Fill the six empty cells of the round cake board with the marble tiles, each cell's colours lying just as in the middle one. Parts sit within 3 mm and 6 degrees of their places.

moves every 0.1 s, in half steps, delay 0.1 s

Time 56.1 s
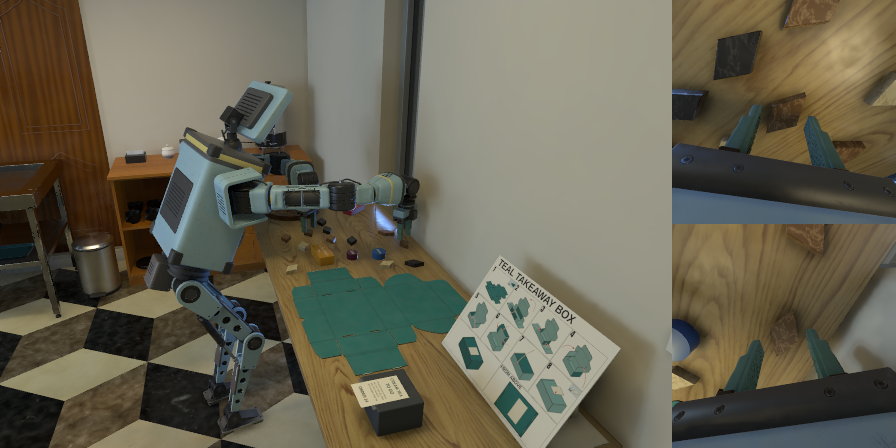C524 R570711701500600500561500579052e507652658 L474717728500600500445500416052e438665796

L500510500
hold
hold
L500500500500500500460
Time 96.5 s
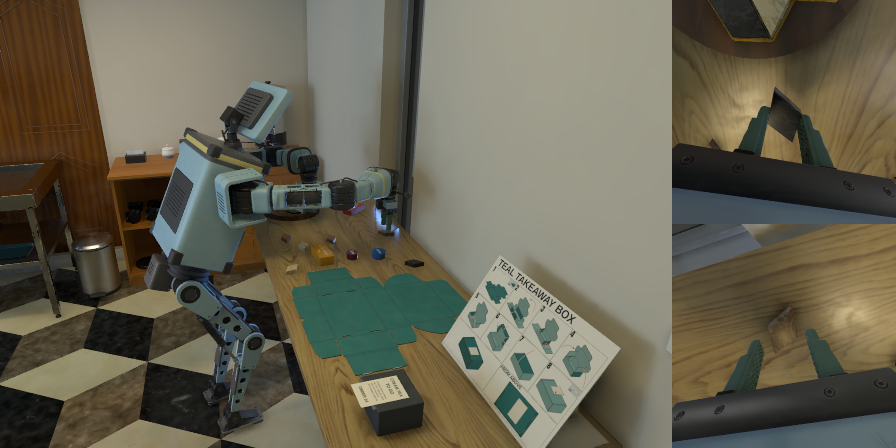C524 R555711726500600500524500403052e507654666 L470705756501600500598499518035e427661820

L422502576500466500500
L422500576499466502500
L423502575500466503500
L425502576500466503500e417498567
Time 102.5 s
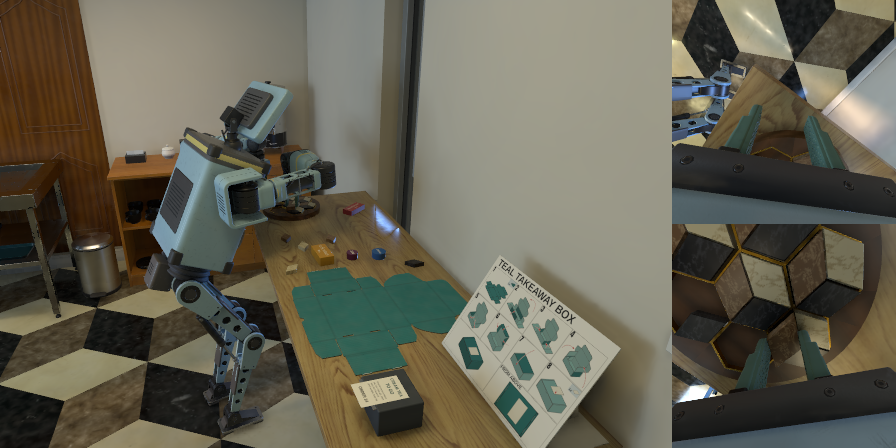C524 R453711781500600500598500479035e490652714 L409702825500600500576500565052e338657852

hold
hold
R500500500
hold
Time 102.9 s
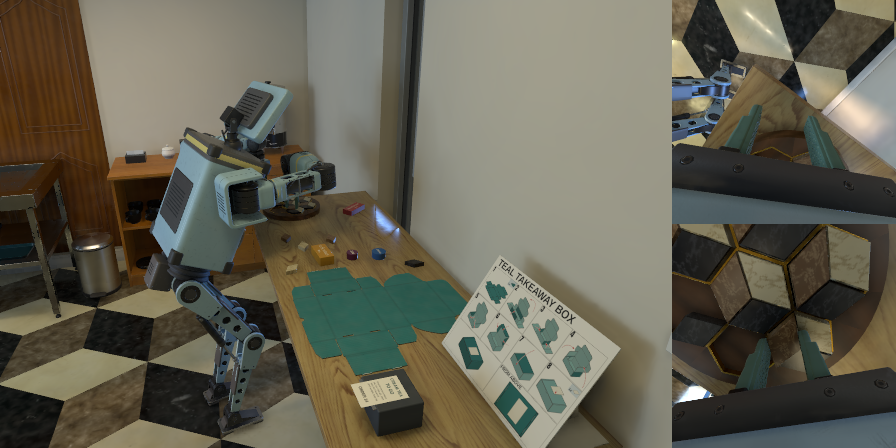C524 R453712781500600500598500479035e490652714 L409702825500600500576500565052e338657852

R500500500500500500510
R500500500500500500508
hold
hold
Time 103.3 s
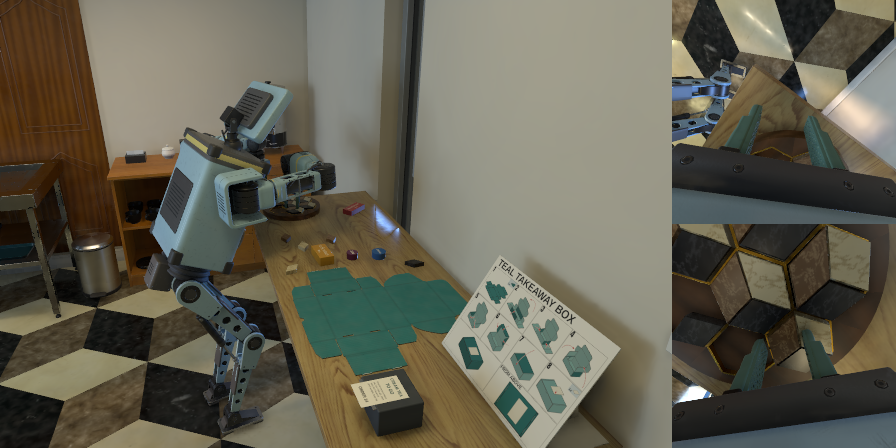C524 R453712781500600500598500479043e490652714 L409702825500600500576500565052e338657852

R501496498 L501500496
R505482496 L509500482
R510466490500502500509 L519500462
R530468470500508500500 L530500437e569502512
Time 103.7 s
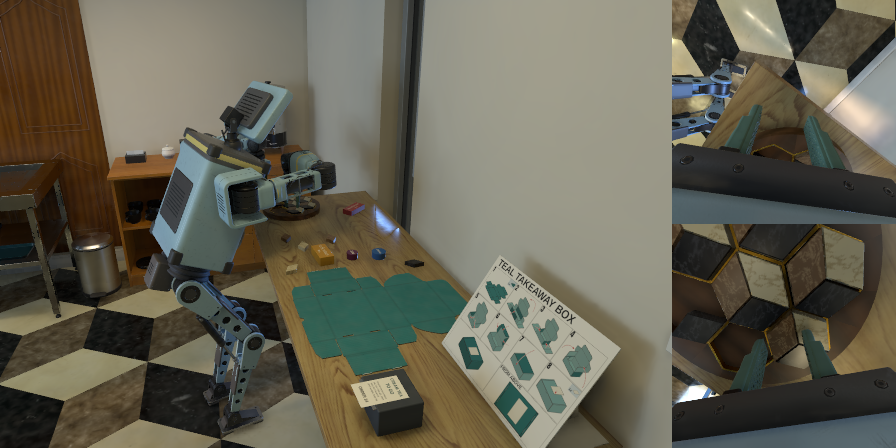C524 R454708780500600500598500479051e491650713 L411702820500600500576500565052e342658853

R550478450500516500500 L538500421
R567488435499524502500 L543500410
R573496427499532502500 L544502405
R574500425500534500500 L542502404
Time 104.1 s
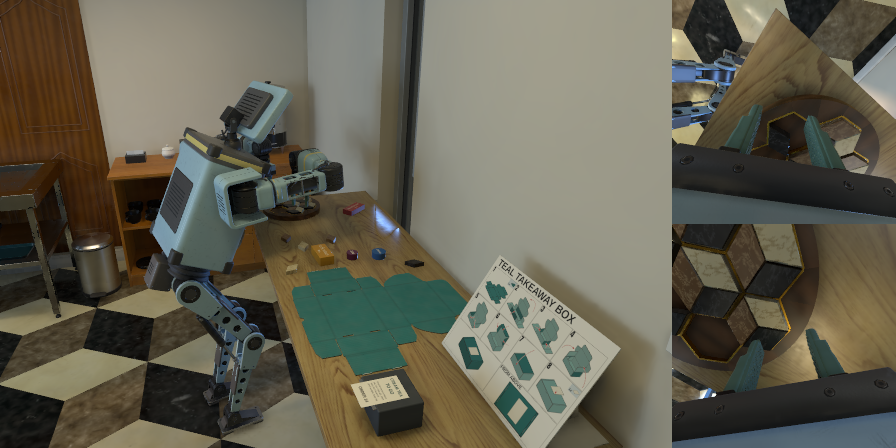C524 R465705769500600500594500465052e497649703 L419702804500600500576500565052e359659855

R575502424500534500500 L541504403
R575500424498536499500 L540504405e625502464
R575500424498536499500e519494409 L540504405500502500500e621498456
R574500425500534500500e513496410 L537502405
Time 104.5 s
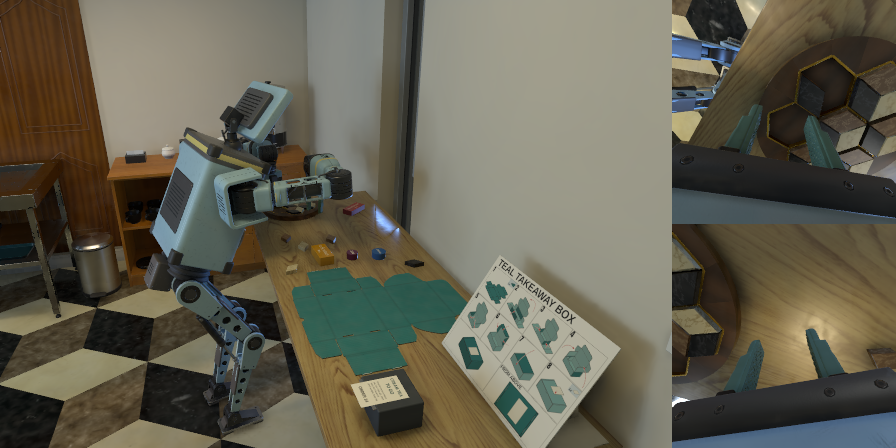C524 R483705750500600500579500438052e506649677 L429703780500600500576500564052e394661847

R574500425499534502500e508500410 L536504402
R575500424499534502500e502504414 L538504401
R575500424498534499500e498502413 L536504402
R574502425498536499500e494502422 L534504403
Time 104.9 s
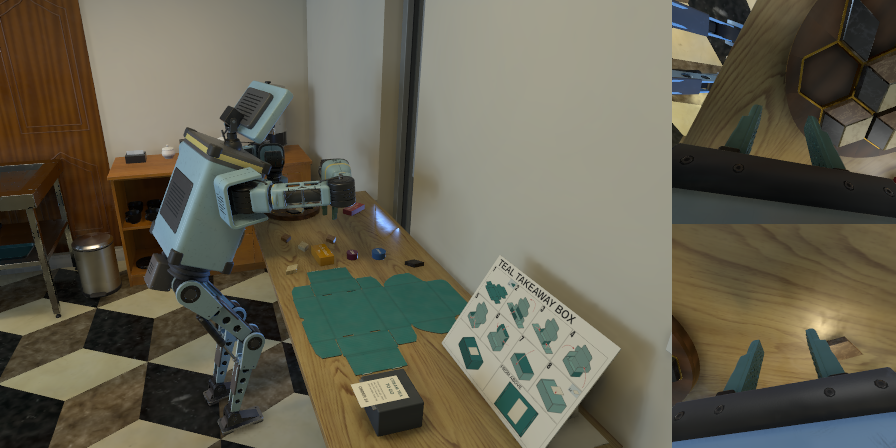C524 R500705734499600500560500420052e507649657 L437704758499600500577500564052e417661832

R573498427500534500500e489502424 L534502403
R575500424500534500500e487506428 L533504400
R575500424498536499500e485504436 L530502400
R575500424498536499500e483500442 L530502400500500497500
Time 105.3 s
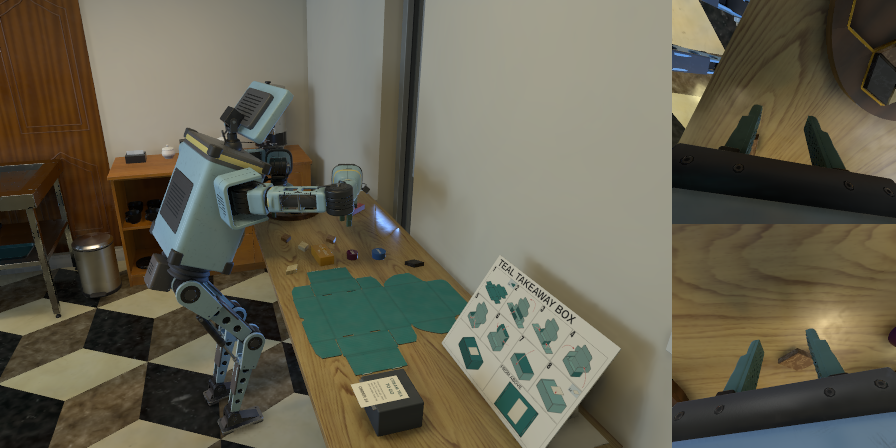C524 R514705719499600500540501408052e505650645 L444705739499600500577501564052e429661817

R575500427500534500500 L528506403
R575502427500534500500 L524514412
R574500425498534499500 L521522428
R574500425498534499500 L514528455
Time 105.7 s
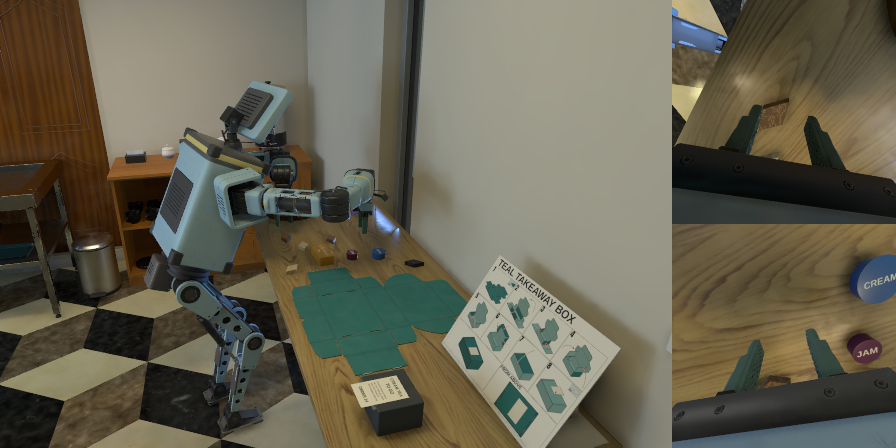C524 R533705701499600500511500401052e501651631 L450707717500600500577500564052e439661793

R574500425500534500500 L506528479
R574500425501536498500e492496481 L502518494
R575500424500536497500
R574500425498534499500
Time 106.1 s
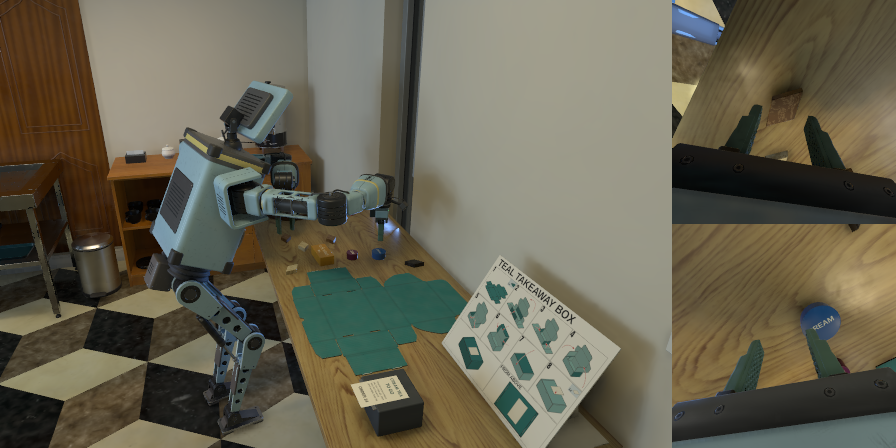C524 R549705684500600501484501401052e498651627 L451711714500600500577500564052e440663790

R575502424498534499500 L499500502
R574500428498534499500
R573502427500534500500
R564512435500534500500
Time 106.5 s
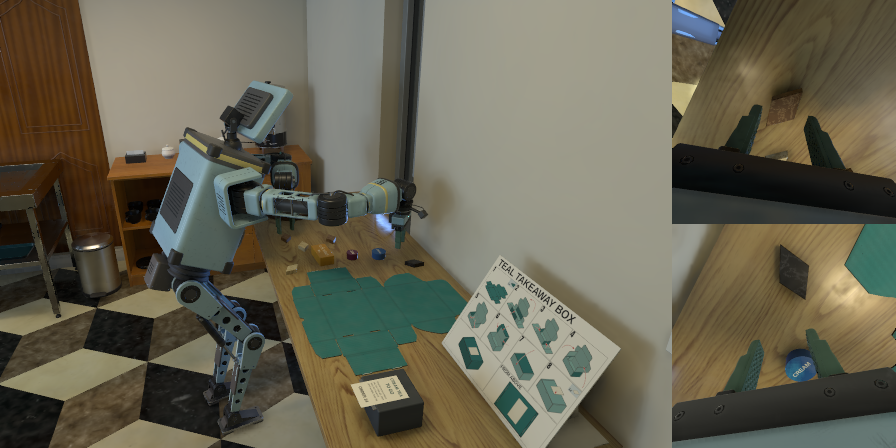C524 R566705667499600500458500409052e500652629 L451711715500600500577500564052e440663791

R555524444498534499500
R535528467498526499500
R517528488498518499500
R506518499500510497500
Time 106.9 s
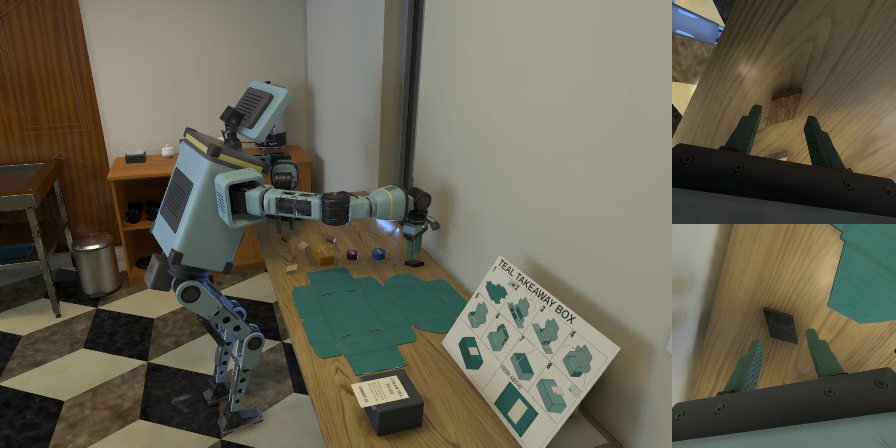C524 R574711659499600500440500420052e502654634 L451711715500600500577500564052e440663791

hold
hold
hold
R500500500 L500518500500502500500
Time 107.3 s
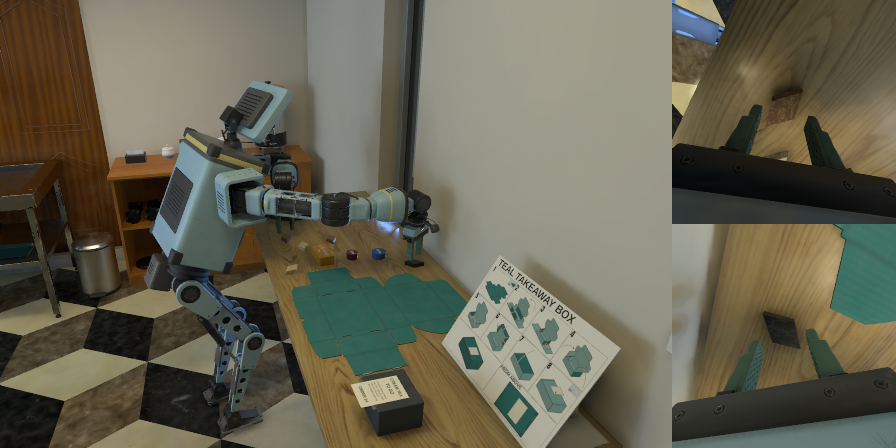C524 R574712659500600500439500421052e502655634 L451711715500600500577500564052e440663791

L498536499
L500534500500502500500
L500520500
L500510500
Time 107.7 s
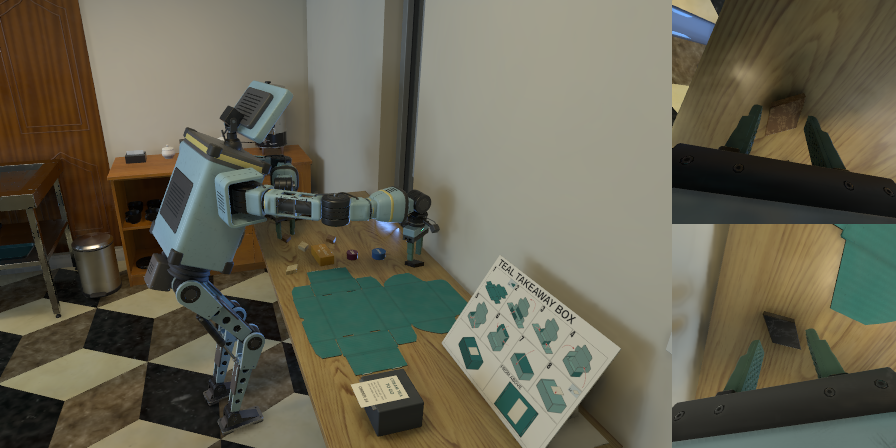C524 R574712659500600500439500421052e502655634 L451718714500600500578500563052e439666791

L500504500
hold
L500500500500500500460
L500500500500500500460
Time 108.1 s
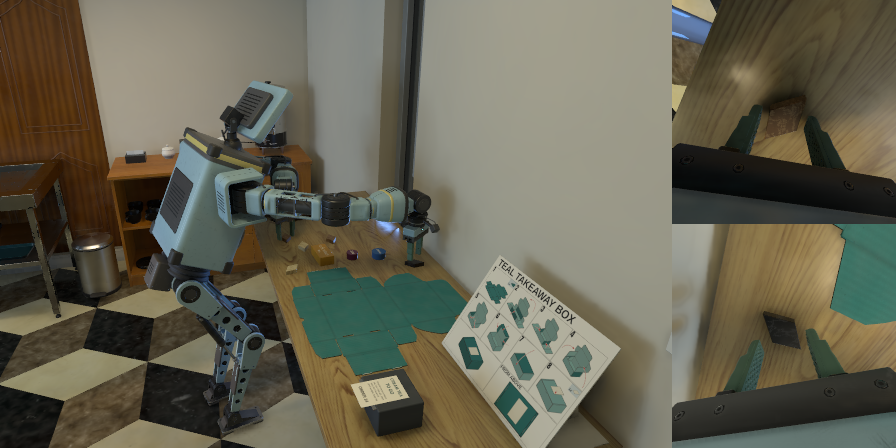C524 R574712659500600500439500421052e502655634 L451718714500600500578500563051e439667791

L500500500500500500460
L500500500500500500464
L500496500
L499476502
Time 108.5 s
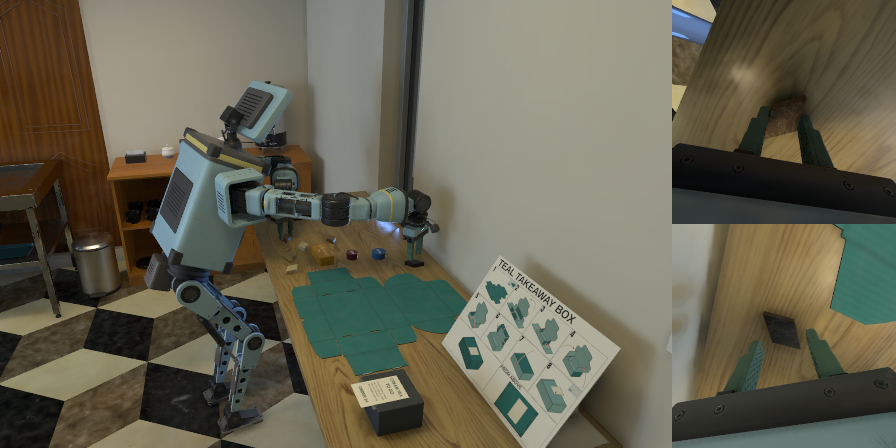C524 R574712659500600500439500421052e502655634 L451718714500600500578500563035e439667791

L498456506
L494446525500506500500
L488446549500514500500
L482464577502520501500
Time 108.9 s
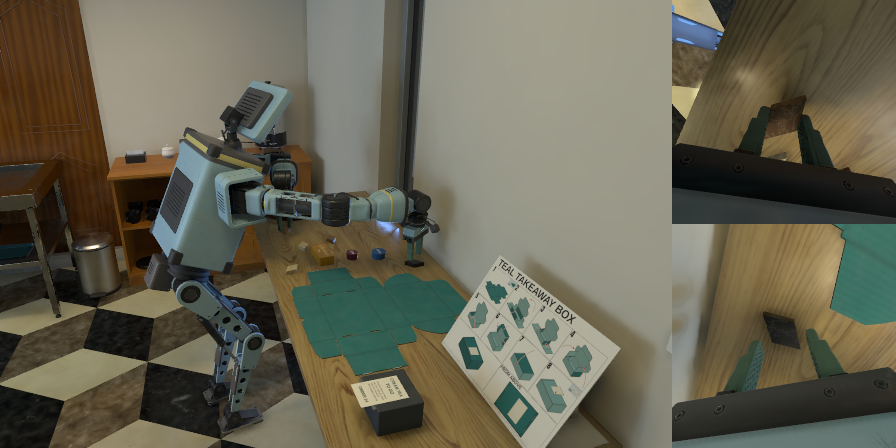C524 R574712659500600500439500421052e502655634 L449707720501600500581500559035e438661796

L476484595500526503500
L473494605500528503500
L471498608500528500500e444498601
L473500605500528500500e436496597
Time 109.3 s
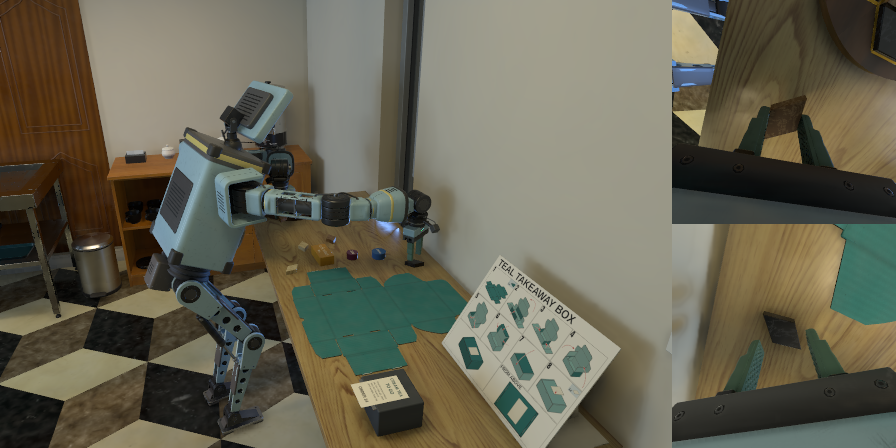C524 R574712659500600500439500420052e502655634 L443705742501600499591500541035e428661817

L473500605502530501500
L472500607502530501500
L472500607500528503500
L472500607500528503500
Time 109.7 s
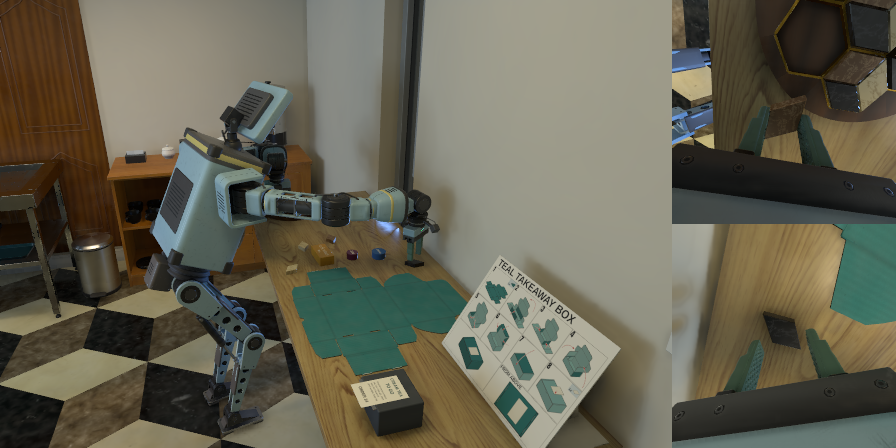C524 R574712659500600500439500421052e502655634 L438705763501600500597500523035e415661833

L473500605500528500500
L473500605500528500500
L473500605500530500500
L476502598500530500500
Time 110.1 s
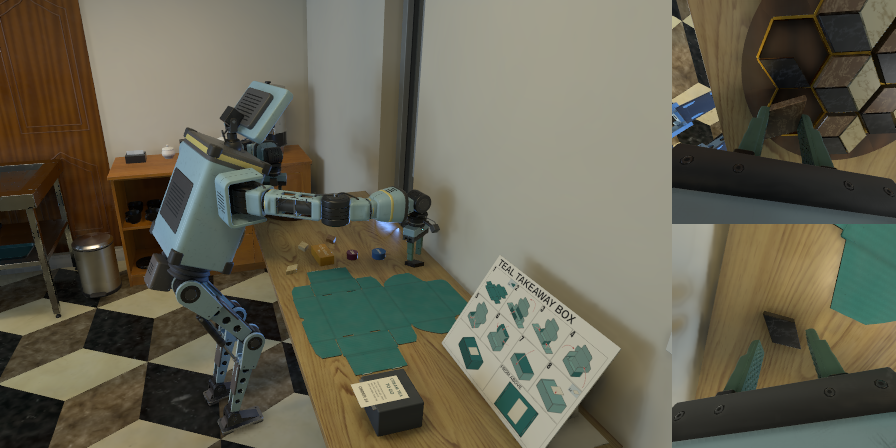C524 R574712659500600500439500421052e502655634 L431705790500600499600500498035e385662851

L479506584502528501500e412492524
L487512558502522501500
L493514532500516500500
L498510513500510500500
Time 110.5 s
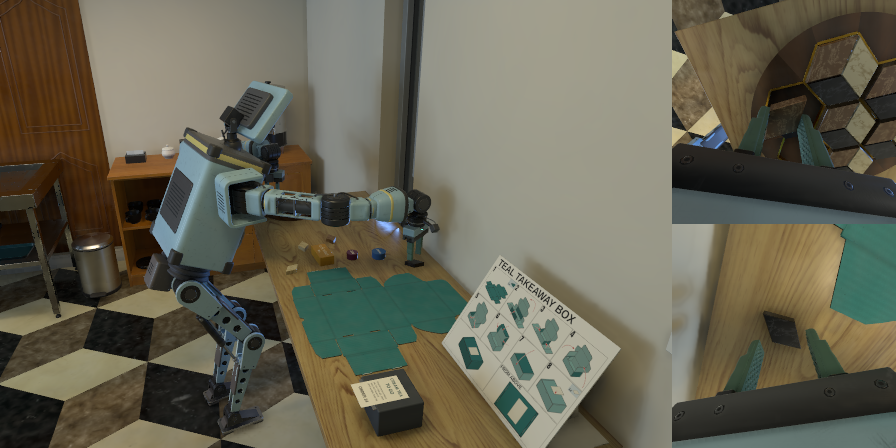C524 R574712659500600500439500421052e502655634 L427708803500600500598500481035e370662854

L499502504
L500500500
hold
R500502500 L500502500
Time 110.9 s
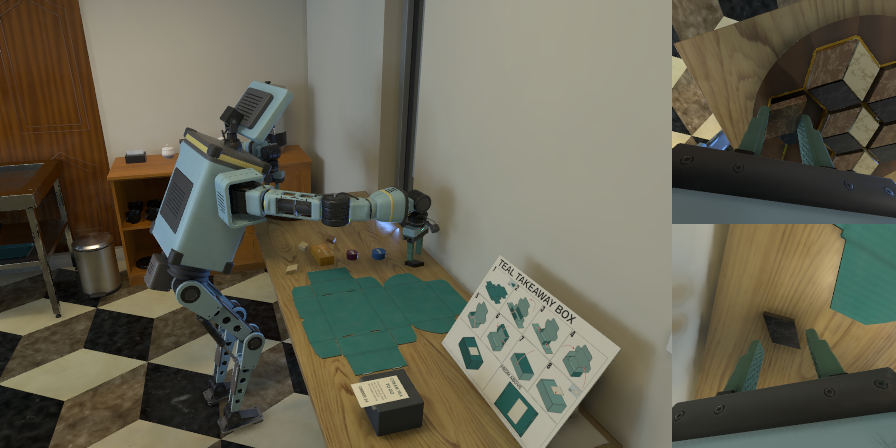C524 R574712659500600500439500421052e502655634 L427708804500600500598500480035e370662854

R504516498500498500500 L500510500
R505530496500496500500 L500518497
R504530498 L501522498
R501520498 L500520500
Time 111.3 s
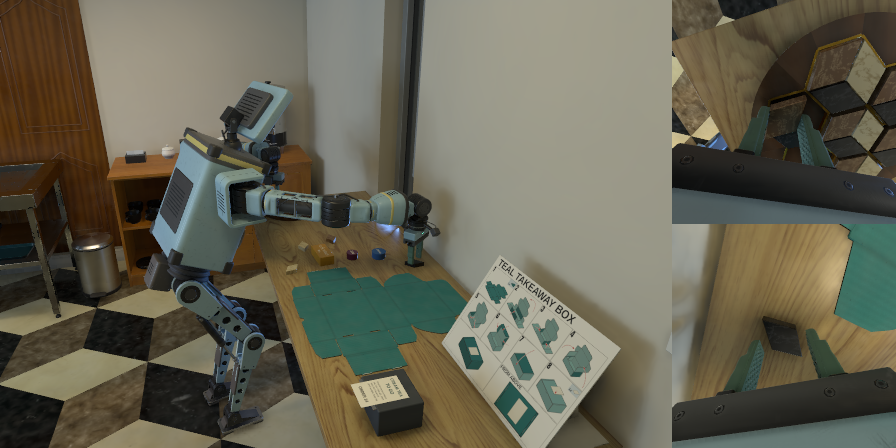C524 R575717659500600500441500419052e502657635 L427711803500600500598500480035e370664854

R500510500 L499516502
L497512500
hold
hold
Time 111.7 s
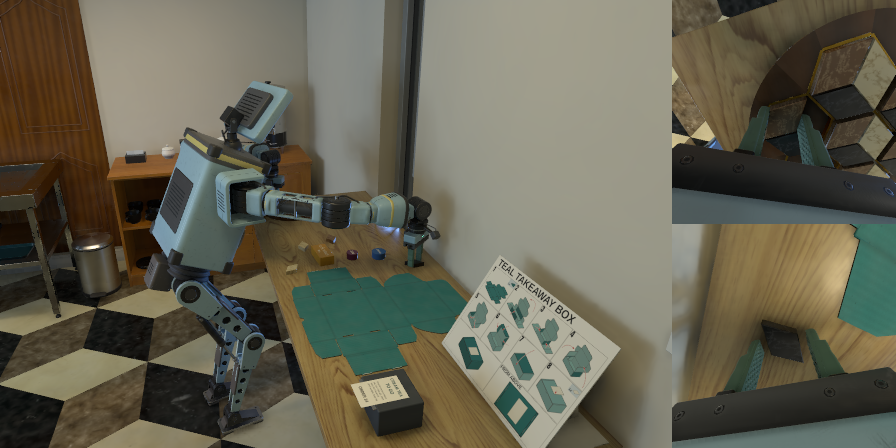C524 R575718659500600500441500419052e502658635 L427714804500600500598500480035e369665854

R500500500500500500460 L500502500500498500510
R500500500500500500460 L500502500500500500508
R500500500500500500460
R500500500500500500462
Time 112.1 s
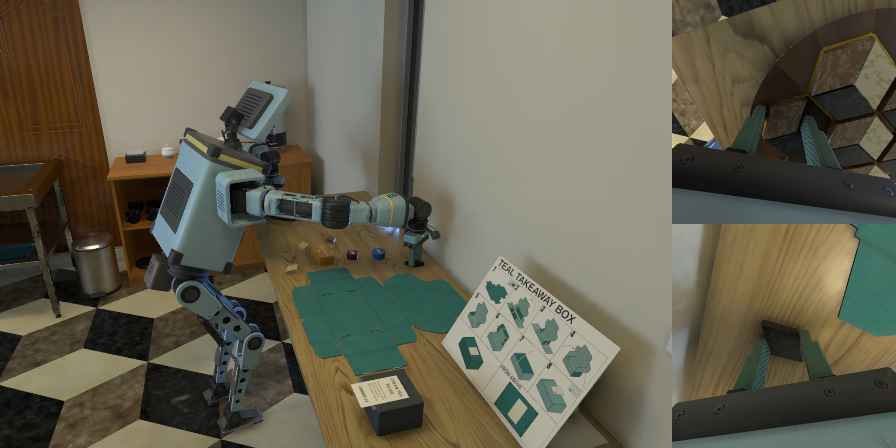C524 R575718659500600500441500419035e502658635 L427714804500600500598500480043e369665854

R500496500 L499496502
R500478500 L498478503
R498458503 L492460511500500500509
R481448516e495472484 L473456532
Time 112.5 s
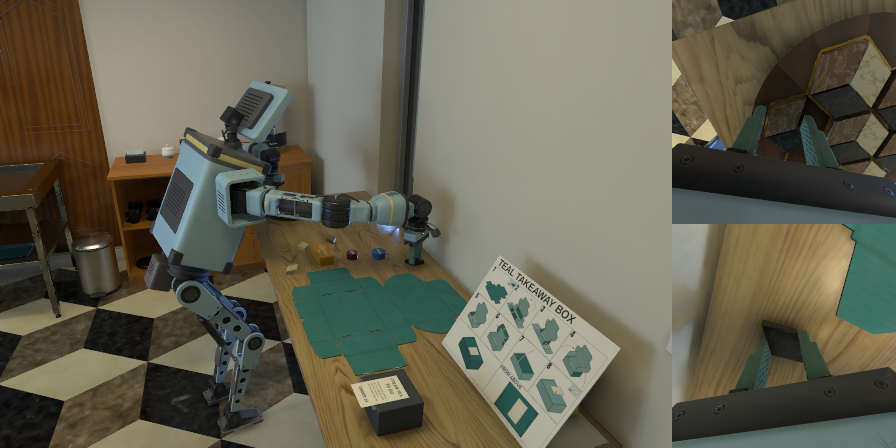C524 R575713659500600500441500419035e502656634 L426710805500600500598500480049e368663854

R461448531e489468472 L455460556
R442462547499502502500e485484466 L441472571
R430480560e484494468 L435480579500498500540e386480492
R422494566e485500471 L438484579499498502540
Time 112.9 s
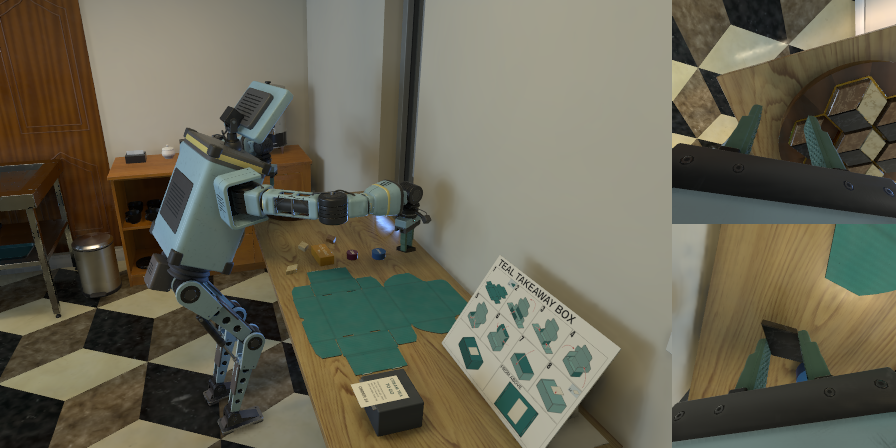C524 R563706669500600499440499420035e499652627 L414703819500600500598500480065e346658854

R421494571503502500500e488496479 L448486569500500500540
R420504570e492500487 L461500548500500500530
R421498571502502501500e500496500 L477504528
R420502570 L489508512
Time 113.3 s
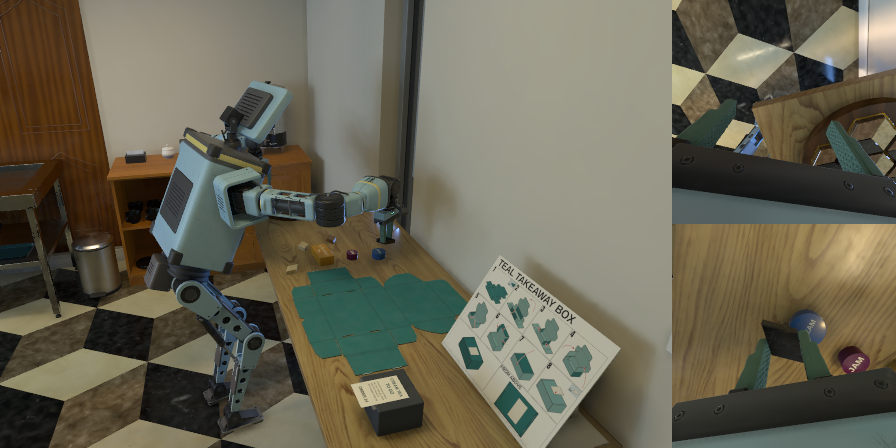C524 R545705684501600500439500421035e497651624 L405702831501600500598499480110e331656850

R420500570499502502500 L499502504
R417500570
R420500570502502501500 L500500500
R420500570
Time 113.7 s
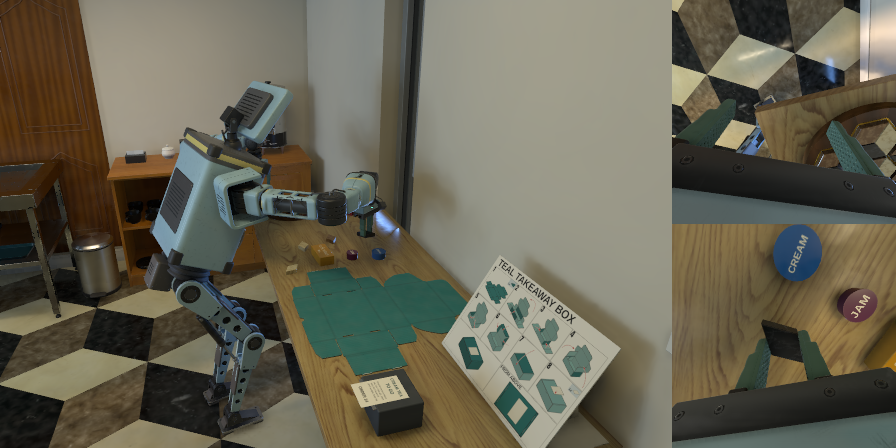C524 R527705699500600500438500422035e499651628 L405702831500600500598500480110e331656850

R420500570e517492540
R420500570500502500500e518486546
R420498570
R420498570
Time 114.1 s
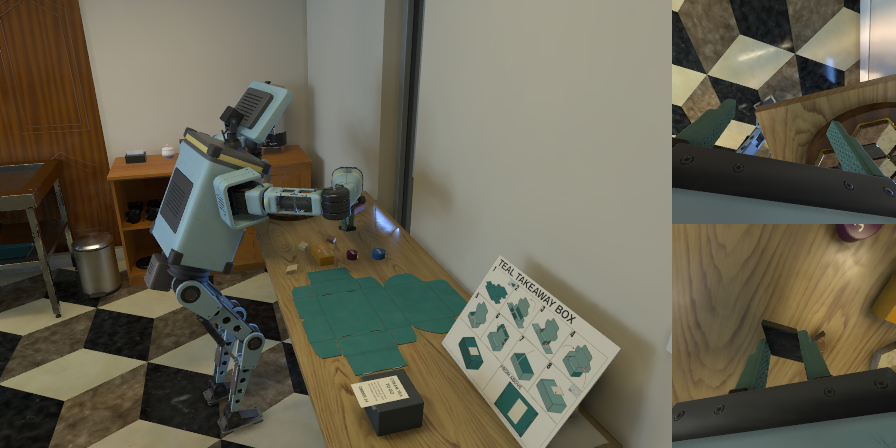C524 R510705715501600500437500422035e503649638 L405702831500600500598500480110e330655850

R420500570500502503500
R420500570
R418500568500502500500e512490580
R418500568e509490584
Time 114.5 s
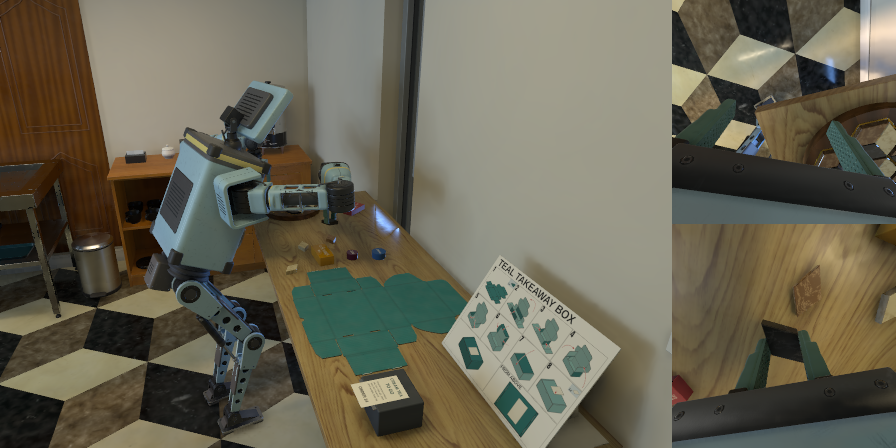C524 R492705730500600500436500423035e506648655 L405702831500600500598500480110e331656850

R420498570500502500500e503490592
R420498570502502501500e497494593
R420500570502502501500e492492594
R418502568e486496595
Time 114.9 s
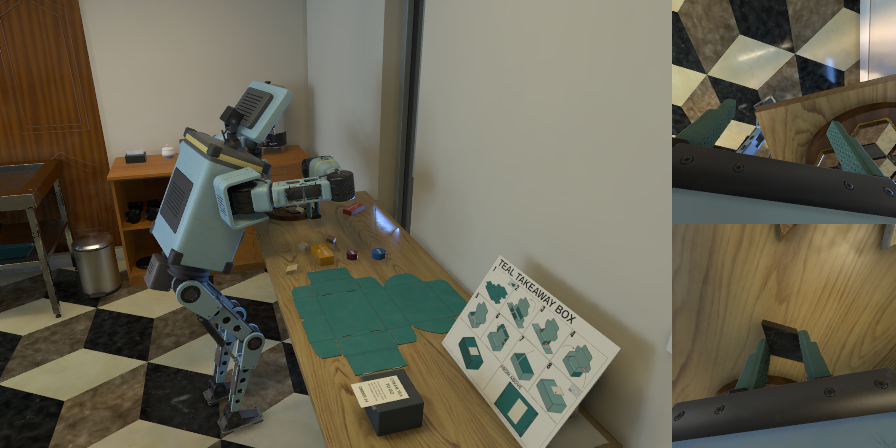C524 R474705745500600500435500424035e506646676 L405702831500600500598500480110e331656850

R420498570
R420500570500502500500
R419500567
R419498567502502501500
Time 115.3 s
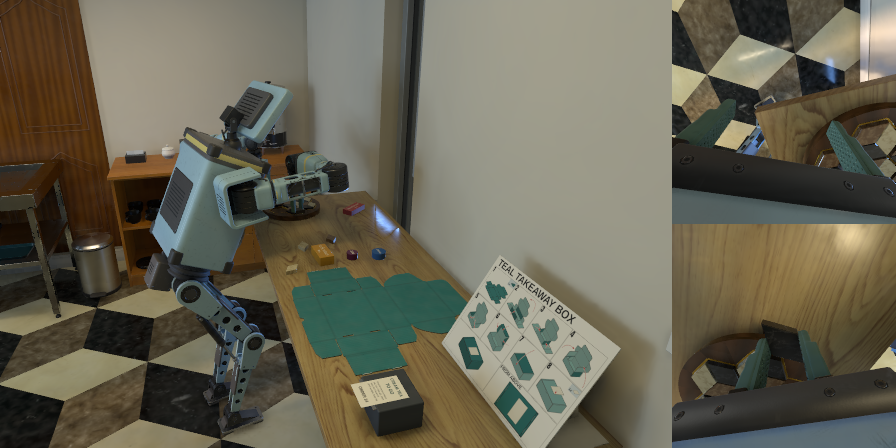C524 R456705760500600499434500425035e499646697 L405702831500600500598500480110e331655850

R421498568
R427502563
R436506555500502500500
R457512537
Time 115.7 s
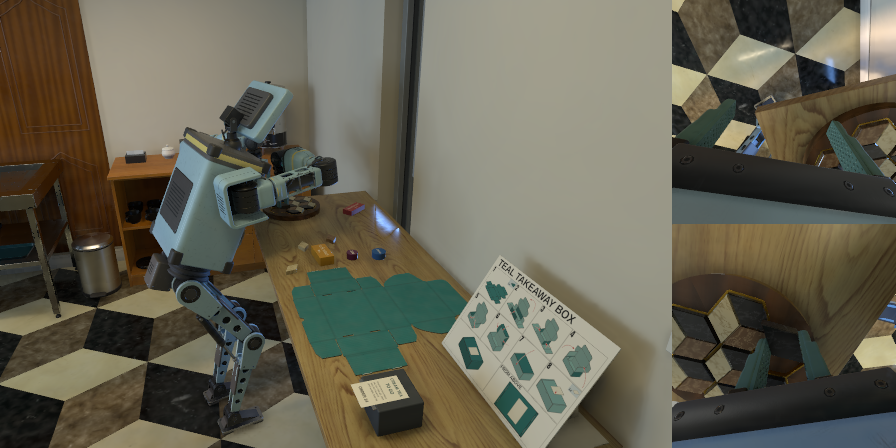C524 R440706774500600499433499426035e489647715 L405702831500600500598500480110e331655850

R477516520
R492510507
R499504502
R500500500
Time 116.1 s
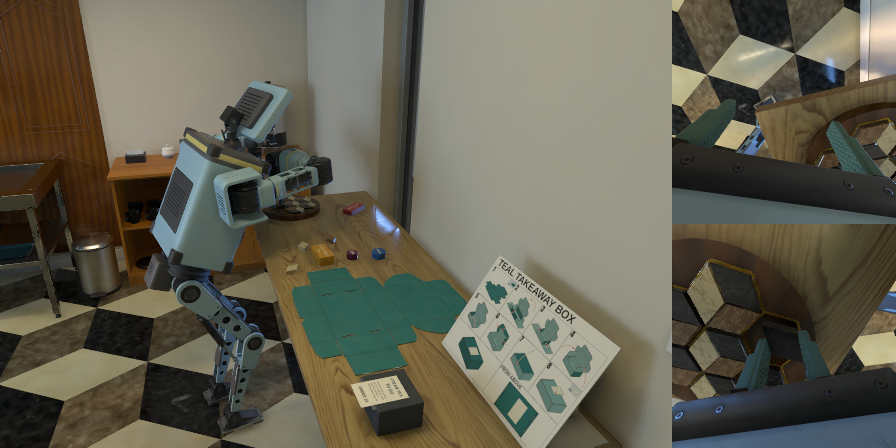C524 R437708777500600500433500426035e486648718 L405702831500600500598500480110e331655850

hold
R500500500
R500508500
R501516498
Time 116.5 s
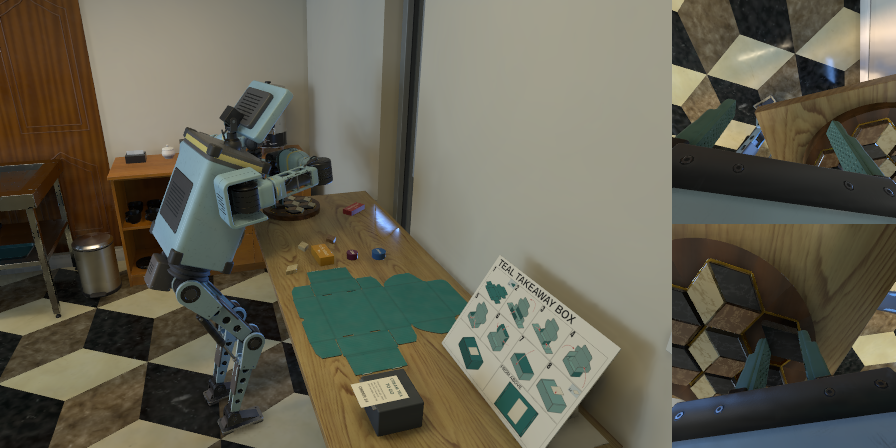C524 R437709777500600500433500426035e486649718 L405702831500600500598500480110e330655850

R500520500
R500520500
R501516498
R500512497
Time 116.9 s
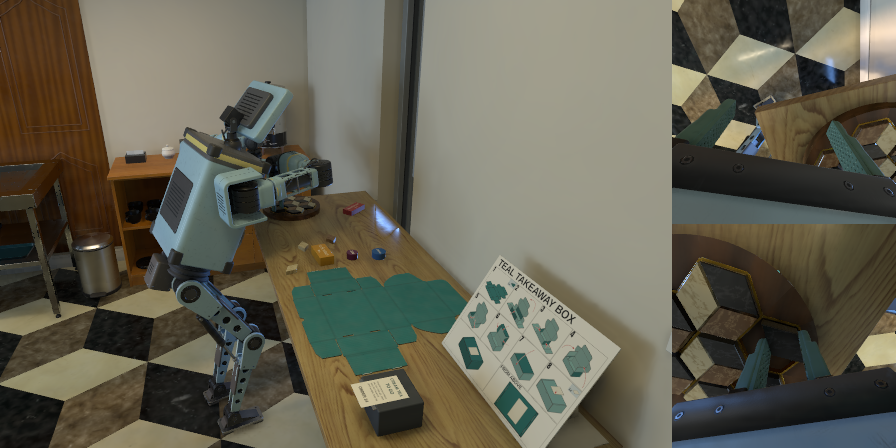C524 R437713777500600500433499426035e486651718 L405702831500600500598500480110e330655850

hold
hold
R500500500
hold
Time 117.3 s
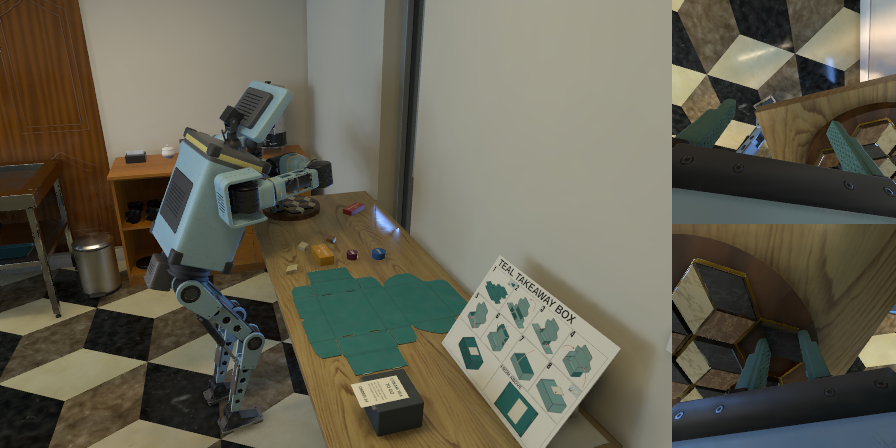C524 R437714776500600500433500426035e486651718 L405702831500600500598500480110e330655850

R500500500500500500510
R500500500500500500508
hold
hold
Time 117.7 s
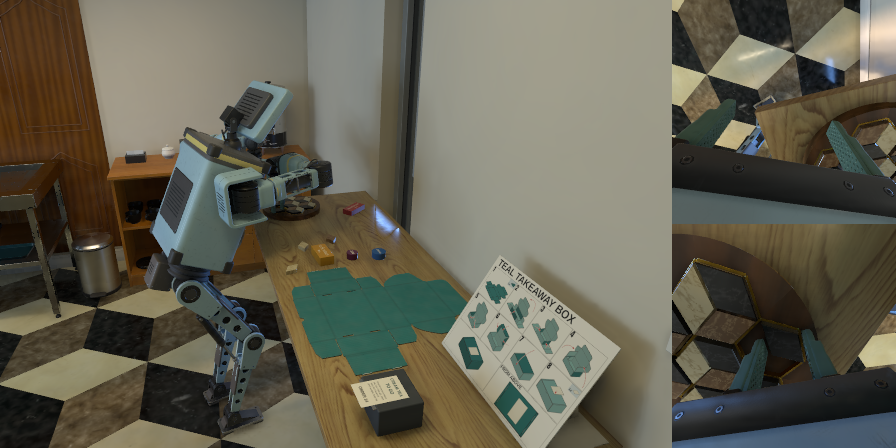C524 R437714776500600500433500426043e486651718 L405702831500600500598500480110e330655850

R501496498
R502480497e502482497
R509464492501500498509
R525462474
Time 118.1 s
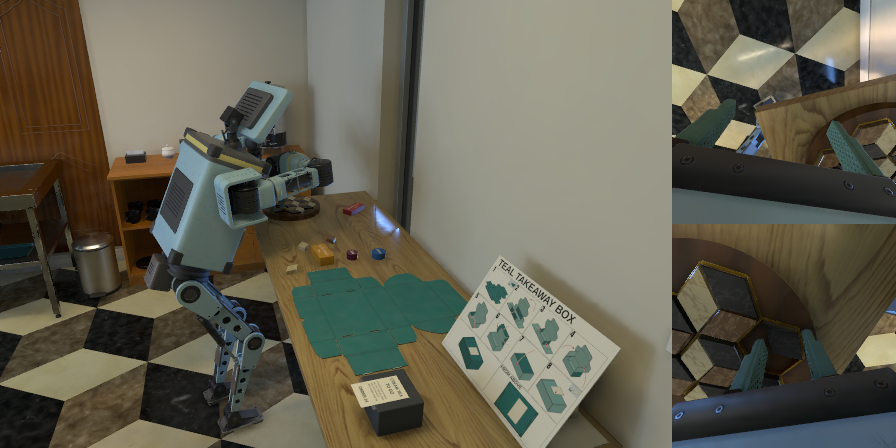C524 R438710775500600500433500426049e487648717 L405702831500600500598500480110e331656850

R545468454
R560482437499498502500
R567494428499496502500
R571500423500496500500
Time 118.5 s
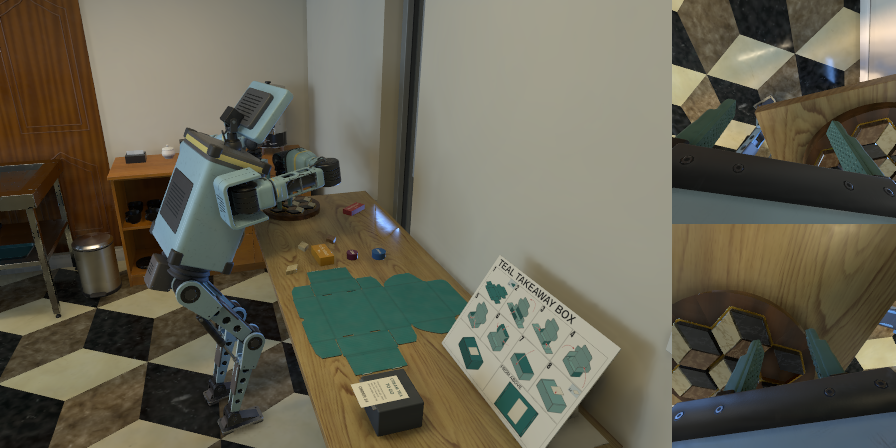C524 R448705765500600500434500425052e494646707 L405702831500600500598500480110e330656850

R571500423500496500500
R571500423e532498401
R572500424498496499500e525496401
R572500424498496499500e520498394
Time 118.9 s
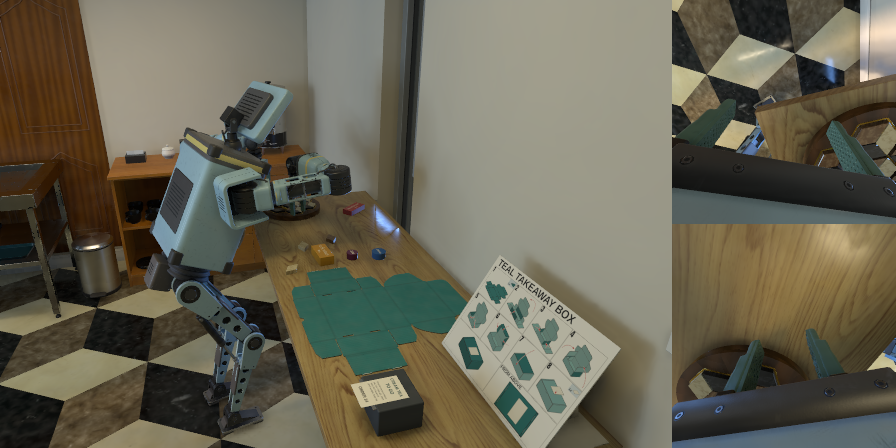C524 R466705746500600501436501423052e505646680 L405702831500600500598500480110e330656850

R572500424498496499500
R572500424
R574502423499496502500
R572500424
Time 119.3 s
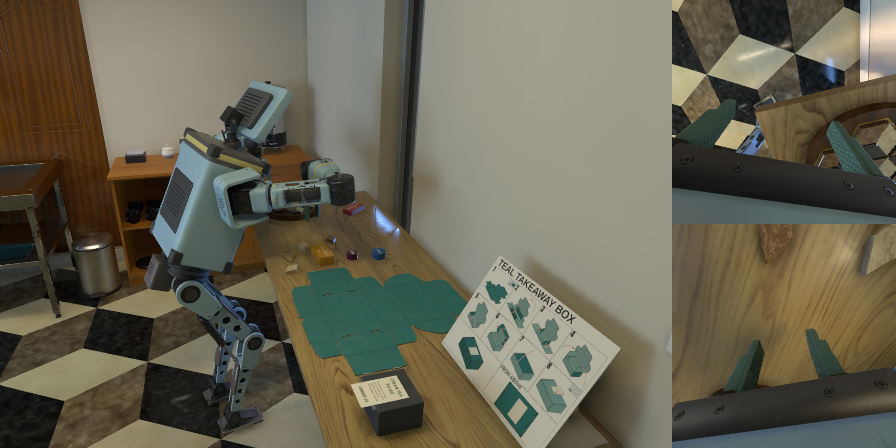C524 R482705729500600500438500421052e506648656 L405702831500600500598500480110e330656850

R571500423498498499500
R571500423498496499500e478504406
R572500424e474502412
R572500424500496500500e470506420
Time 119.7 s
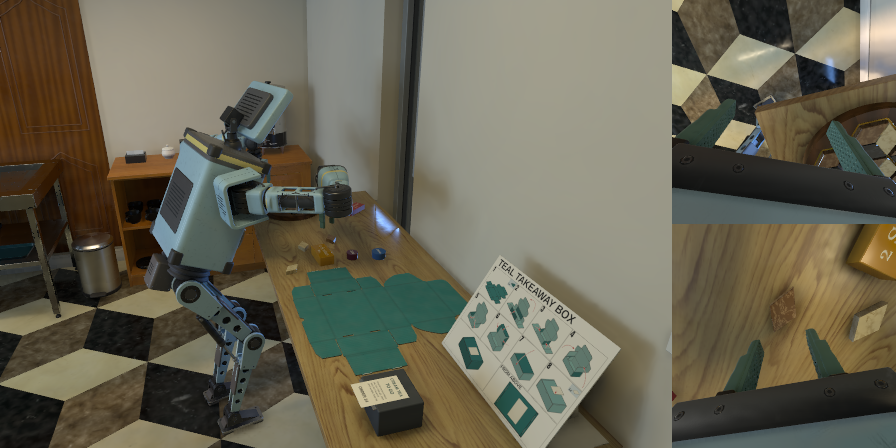C524 R497705712499600500440500420052e502649635 L405702831500600500598500480110e330656850

R572500424e469506429
R572500424498496499500e468506433
R571500426e471506448
R565502431498498499500e474508455
